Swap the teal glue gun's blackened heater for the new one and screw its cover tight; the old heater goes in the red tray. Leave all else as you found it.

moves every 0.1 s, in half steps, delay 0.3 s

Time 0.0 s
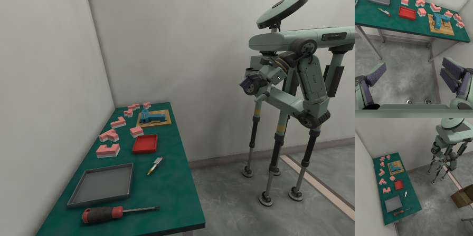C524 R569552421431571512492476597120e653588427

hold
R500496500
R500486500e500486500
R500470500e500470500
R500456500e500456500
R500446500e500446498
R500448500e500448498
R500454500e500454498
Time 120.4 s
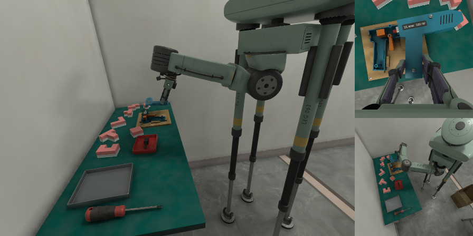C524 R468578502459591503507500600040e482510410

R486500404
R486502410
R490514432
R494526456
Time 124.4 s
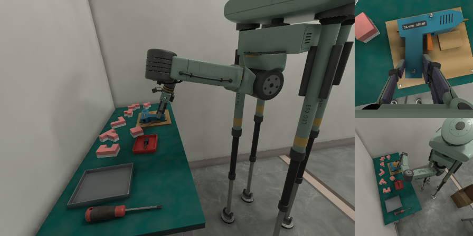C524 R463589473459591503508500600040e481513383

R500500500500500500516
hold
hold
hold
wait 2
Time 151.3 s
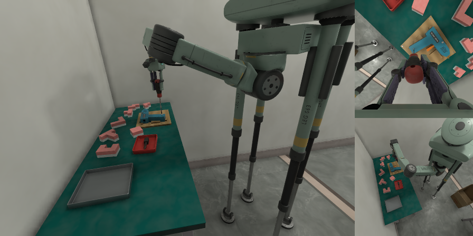C524 R466548473500600500417500555032e487497385

R500508500
R500514498500508500500
R500512498500550500500
R500506498500594500500
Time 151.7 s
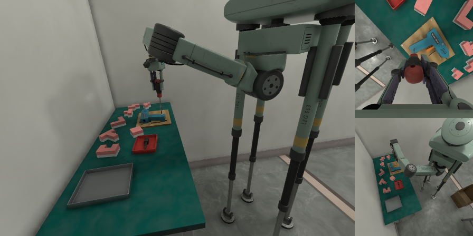C524 R466548473500600500416500554032e487497385

R500504498500620500500
R500504498500626498500e484540500
R500504498500626500500
R502504498500628500500
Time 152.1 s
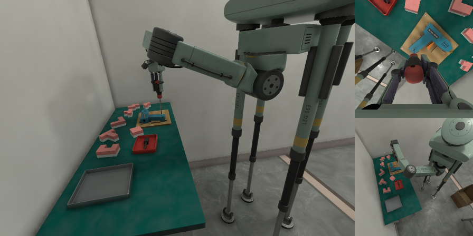C524 R467550473500600500437500578032e486500385

R500504498500626500500
R500504498498626498500e496514502
R498504496498626498500e498508500
R498504496498628500500
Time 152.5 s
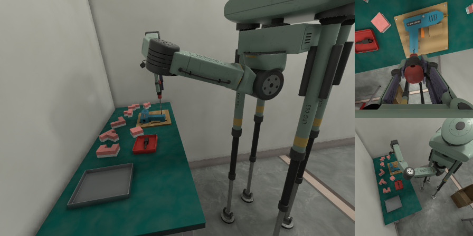C524 R467550472499600500522500598032e483507385

R498504496498628500500e500500500
R498504498498628500500e502494500
R498504498498626500500
R496504498498624500500e502494500
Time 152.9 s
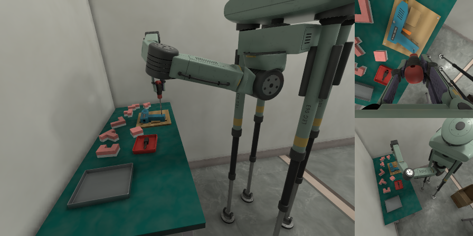C524 R467550472500600501590500544032e482509385

R496504500498628500500
R498502500498628500500e498504504
R498502500498628500500e500498504
R498502500498624498500
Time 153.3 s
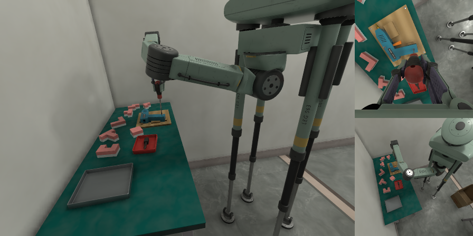C524 R466550472500600500585500448032e482509385

R498502500498624500500e500500504
R500502502498628500500e502492504
R500502500498626500500
R500502500498616500500
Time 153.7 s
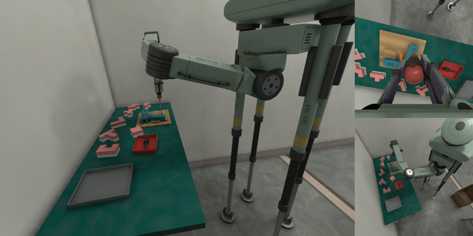C524 R466550472500600501523501403032e482509385

R500494500498576500500
R500488500498520500500
R500488498498454500500
R500494498498406500500
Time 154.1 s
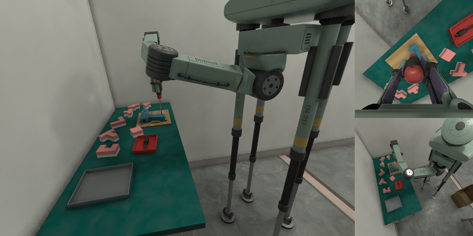C524 R466550472500600501439501421032e482510386

R498500498500380502500
R500500498500376502500
R500498498502374500500e508478492
R502498498502376500500
